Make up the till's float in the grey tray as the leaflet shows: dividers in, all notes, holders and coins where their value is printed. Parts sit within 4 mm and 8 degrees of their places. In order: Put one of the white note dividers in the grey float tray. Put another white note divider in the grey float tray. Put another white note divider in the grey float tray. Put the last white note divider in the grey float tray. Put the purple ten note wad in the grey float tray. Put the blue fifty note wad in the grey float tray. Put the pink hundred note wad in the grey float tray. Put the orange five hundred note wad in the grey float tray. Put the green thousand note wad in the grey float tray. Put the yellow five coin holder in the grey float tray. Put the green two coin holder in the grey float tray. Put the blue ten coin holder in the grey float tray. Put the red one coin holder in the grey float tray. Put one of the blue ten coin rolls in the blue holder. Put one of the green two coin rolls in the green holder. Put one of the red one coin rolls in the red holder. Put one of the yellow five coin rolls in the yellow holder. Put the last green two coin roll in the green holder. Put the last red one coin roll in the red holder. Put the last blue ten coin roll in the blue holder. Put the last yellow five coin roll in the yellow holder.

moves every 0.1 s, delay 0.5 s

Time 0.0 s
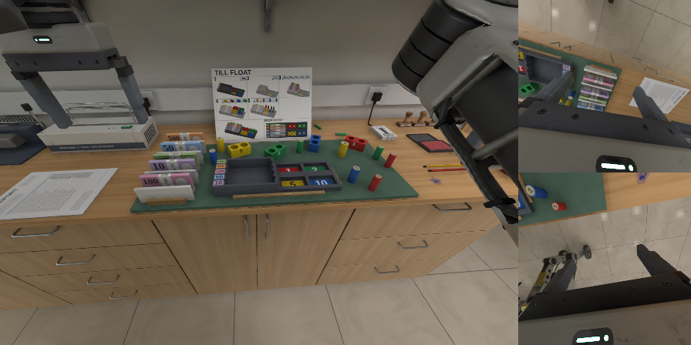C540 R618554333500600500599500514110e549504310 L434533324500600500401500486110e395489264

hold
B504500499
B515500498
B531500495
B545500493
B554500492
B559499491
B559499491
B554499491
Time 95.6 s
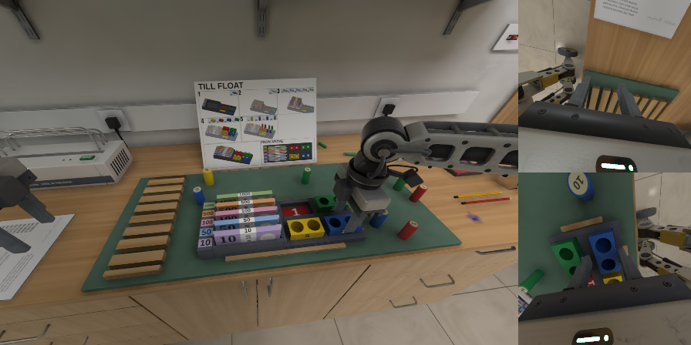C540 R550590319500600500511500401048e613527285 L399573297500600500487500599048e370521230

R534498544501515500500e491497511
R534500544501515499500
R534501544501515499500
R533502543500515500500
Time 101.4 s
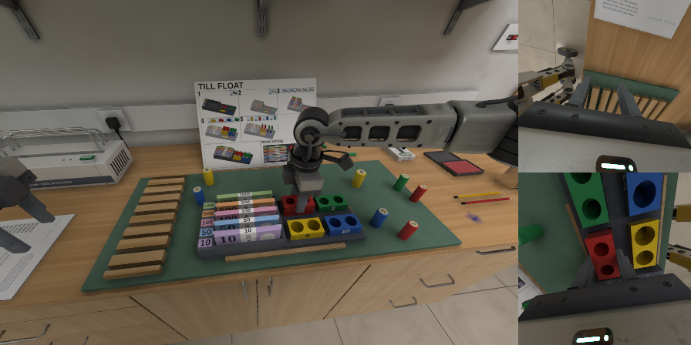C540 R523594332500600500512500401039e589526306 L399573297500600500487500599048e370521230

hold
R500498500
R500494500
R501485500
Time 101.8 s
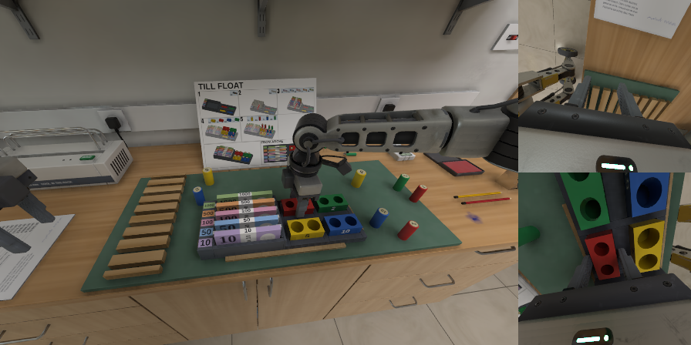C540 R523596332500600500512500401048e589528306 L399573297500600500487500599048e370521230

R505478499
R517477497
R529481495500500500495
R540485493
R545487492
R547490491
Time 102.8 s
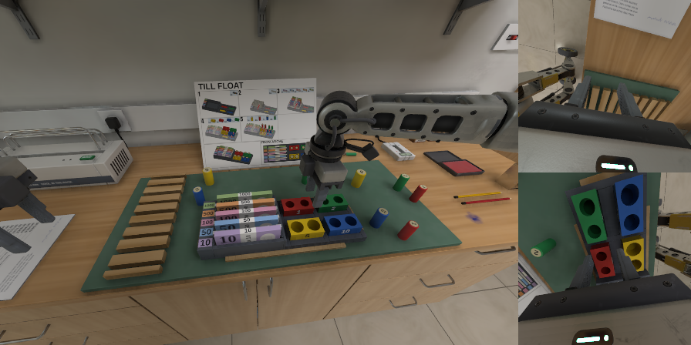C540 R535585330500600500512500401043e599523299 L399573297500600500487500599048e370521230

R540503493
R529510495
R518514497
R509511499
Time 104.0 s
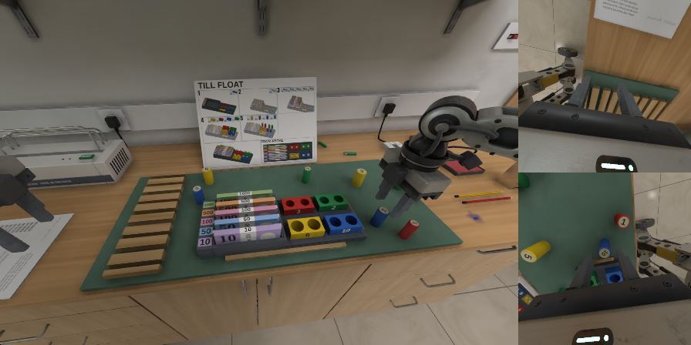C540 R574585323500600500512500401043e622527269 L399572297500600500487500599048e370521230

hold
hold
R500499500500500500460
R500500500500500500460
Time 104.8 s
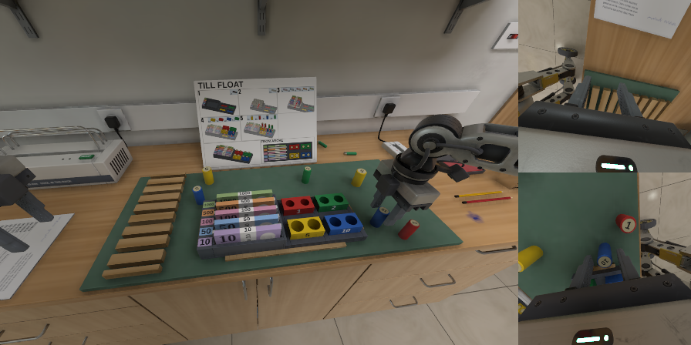C540 R574593323500600500512500401042e622528270 L399572297500600500487500599048e370521230

R493477499
R483471497
R473470494e493489514
R467474493e491488518
R466482493e489490520
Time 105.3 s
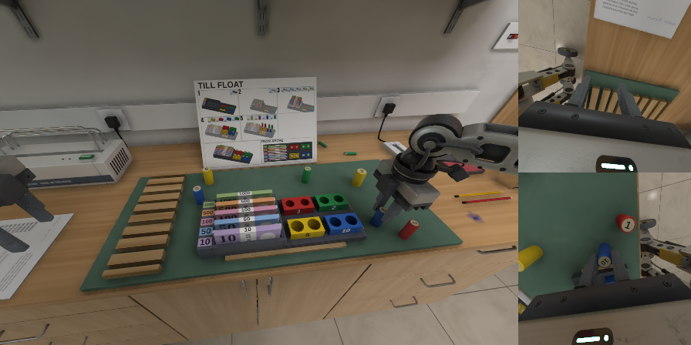C540 R574592323500600500512500401024e622528270 L399572297500600500487500599048e370521230

R470492494e490494518
R477499496e492497514
R487507497e495499508
R496512499
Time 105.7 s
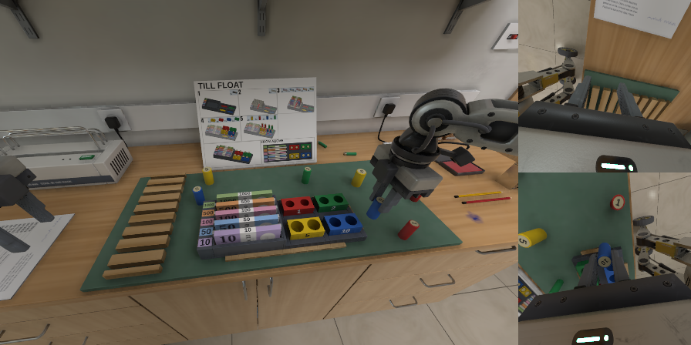C540 R565581321500600500512500401024e620526273 L399573297500600500487500599048e370521230

R500509500
hold
R500500500
hold
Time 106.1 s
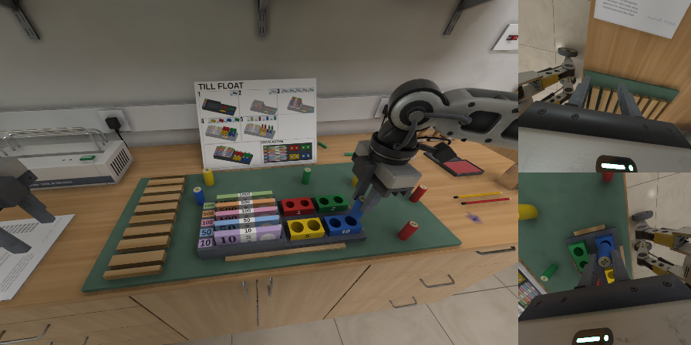C540 R554578319500600500512500401024e616523281 L399573297500600500487500599048e370521230

R500500500
R501502500
R501505500
R500509500
R500512500
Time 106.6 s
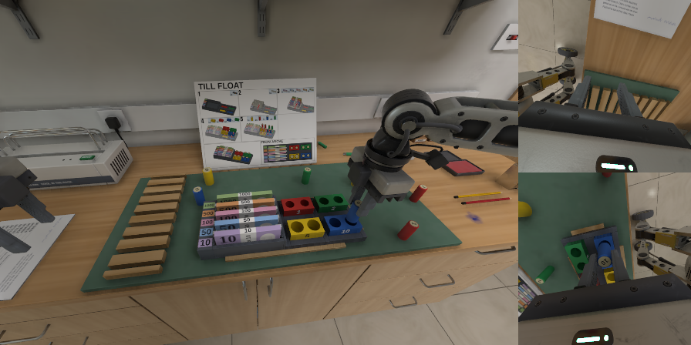C540 R554581319500600500512500401024e615524282 L399573297500600500487500599048e370521230

R500516500
R500517500
R500513500
R500507500500500500510
R500503500500500500509
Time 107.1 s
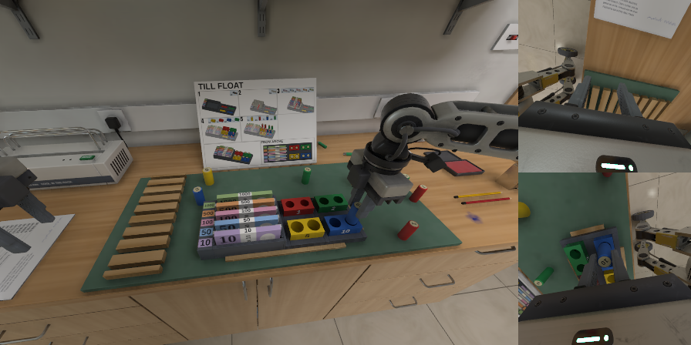C540 R554583319500600500512500401024e615525282 L399573297500600500487500599048e370521230

hold
hold
hold
R500498500
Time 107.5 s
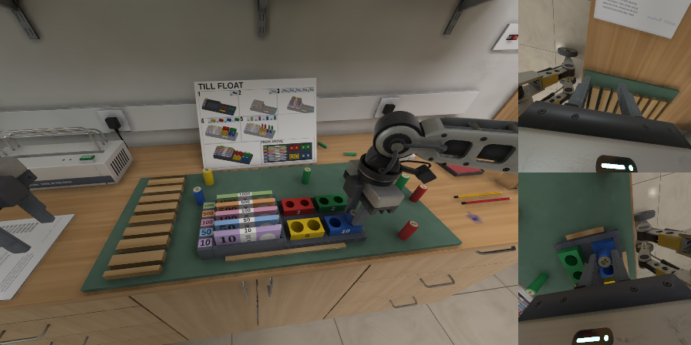C540 R554590319500600500512500401024e615527282 L399573297500600500487500599048e370521230

R500494500
R499483501
R498475505
R493476518
R487483532500500500508e480489524
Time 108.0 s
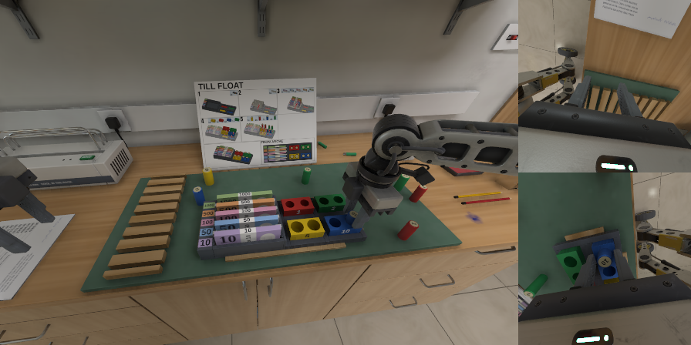C540 R554591319500600500512500401033e615527282 L399573297500600500487500599048e370521230

R482489544e474490530
R480493550e469493532
R479497551e465495532
R479501551
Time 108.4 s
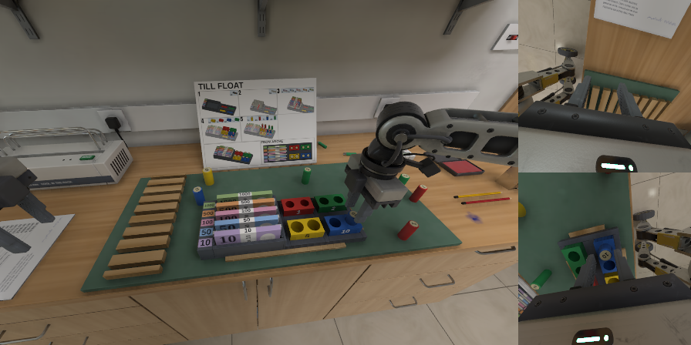C540 R553584320500600500512500401033e615525282 L399573297500600500487500599048e370521230

R480505549
R482509546
R487515534
R492519521
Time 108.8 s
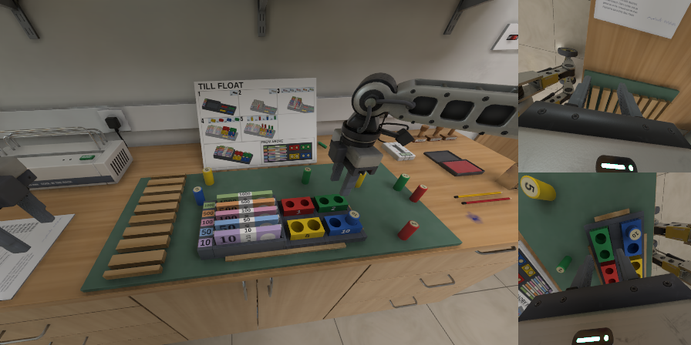C540 R547579337500600500512500401041e604521294 L399573297500600500487500599048e370521230

R496514510
hold
hold
hold
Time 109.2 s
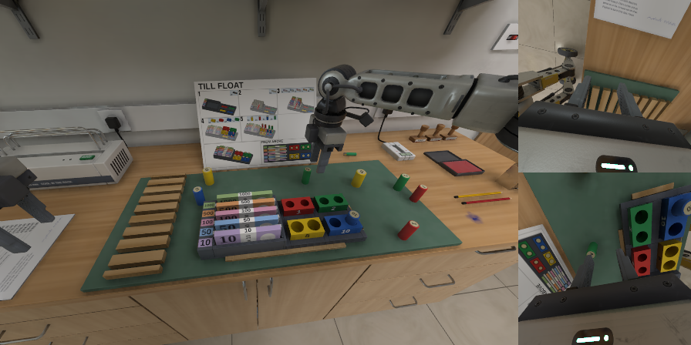C540 R538580357500600499512499401041e588522306 L399573297500600500487500599048e370521230

R501508500
R501516500
R500519500
R500516500
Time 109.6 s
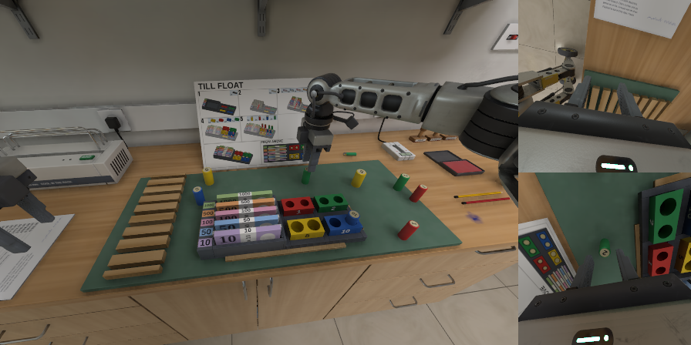C540 R536585363500600500512500401041e582525309 L399573297500600500487500599048e370521230

R500510500
hold
hold
R500500500500500500460
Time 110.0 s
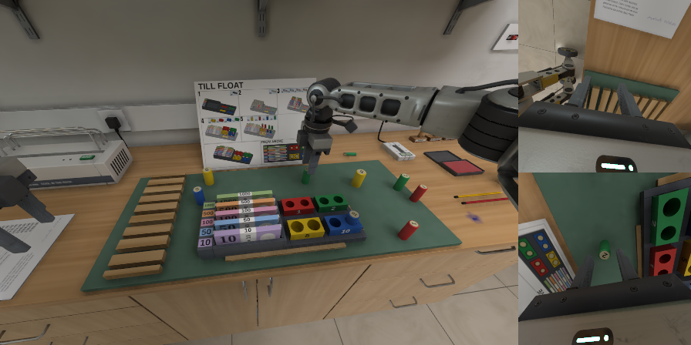C540 R536589363500600500512500401041e583526309 L399573297500600500487500599048e370521230

hold
hold
hold
R500498499
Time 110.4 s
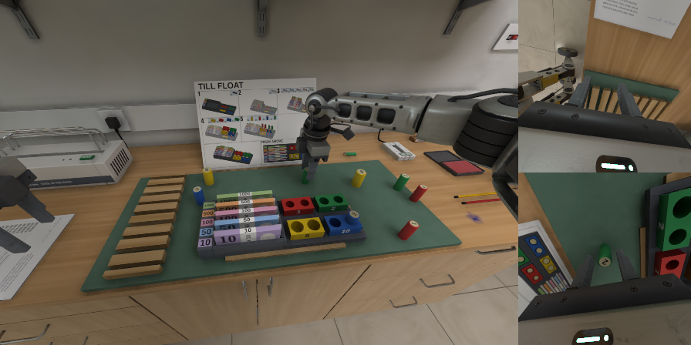C540 R536593363500600500512500401041e582528309 L399573297500600500487500599048e370521230

R501488494
R502475487
R505469475
R507470463
R509475456
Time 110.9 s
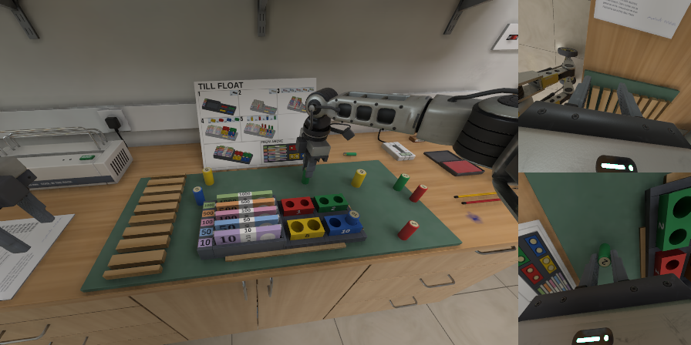C540 R536593363500600500512500401022e582528309 L399573297500600500487500599048e370521230

R510480454e529489479
R508490460e524493481
R506499468
R504509481
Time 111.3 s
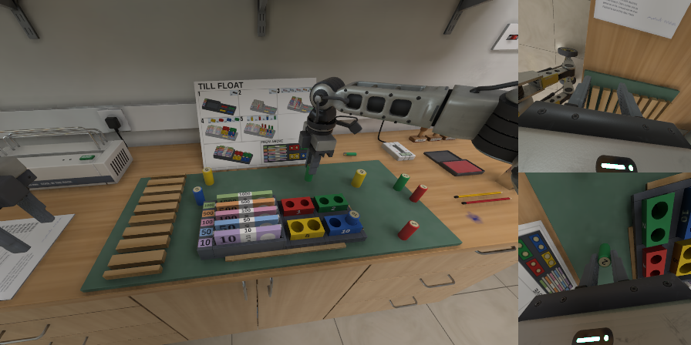C540 R537585357500600500512500401022e588524306 L399573297500600500487500599048e370521230

R502514493
R500512499
hold
hold
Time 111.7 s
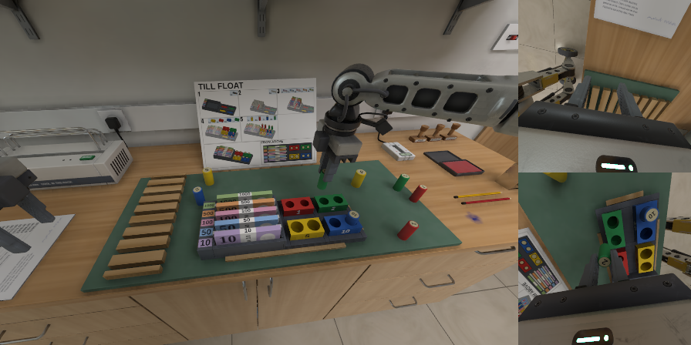C540 R541577339500600501513501401022e600520298 L399573297500600500487500599048e370521230

hold
R500502500
R500505500501500500500
R500509500
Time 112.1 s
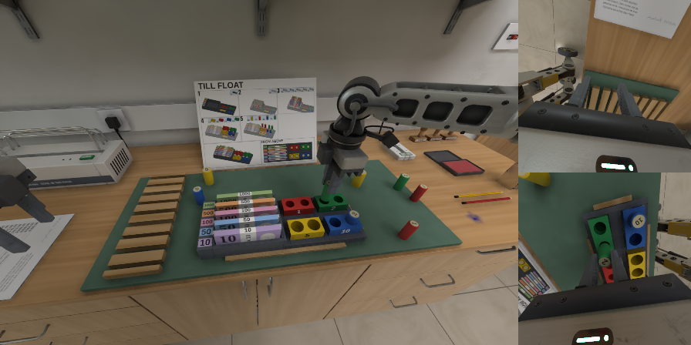C540 R542581334500600500512500401022e602522296 L399572297500600500487500599048e370521230

R500512500
R500516500
R500517500
R500513500
